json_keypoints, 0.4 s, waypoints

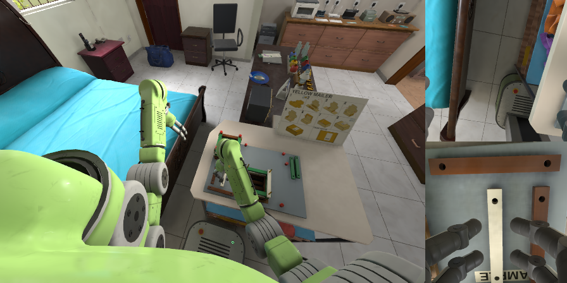R 402 42 58, 0 -1 -100, 1 100 -1, 27, tips 18 -21 147, 18 22 147, -18 22 146, -18 -21 147. L 471 348 213, 0 0 -100, 18 -98 0, 126, tips 18 74 147, 18 -74 147, -18 -74 147, -18 74 147. Base. Camera 103 22 776, 56 16 -81, 27 -96 0
{"right": {"points": [402.6, 42.9, 178.4, 402.3, 18.1, 58.6, 402.6, 65.4, 58.1], "thumb": [18.2, -21.4, 146.7], "index": [18.4, 21.9, 146.8], "middle": [-18.4, 21.9, 146.2], "ring": [-18.4, -21.5, 146.6]}, "left": {"points": [470.8, 348.2, 333.5, 484.2, 276.2, 213.6, 457.5, 419.9, 213.4], "thumb": [18.4, 74.0, 146.6], "index": [18.4, -74.1, 146.5], "middle": [-18.4, -74.1, 146.5], "ring": [-18.4, 74.1, 146.5]}, "base": [0.0, 0.0, 0.000]}

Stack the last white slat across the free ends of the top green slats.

{"right": {"points": [411.5, 41.9, 156.7, 411.7, 18.4, 36.7, 412.0, 65.4, 36.7], "index": [18.4, 21.8, 146.9], "middle": [-18.4, 22.0, 146.1], "ring": [-18.4, -21.8, 146.7]}, "left": {"points": [470.6, 347.5, 333.8, 483.9, 275.6, 213.9, 457.2, 419.2, 213.7]}, "base": [0.1, 0.0, 0.000]}
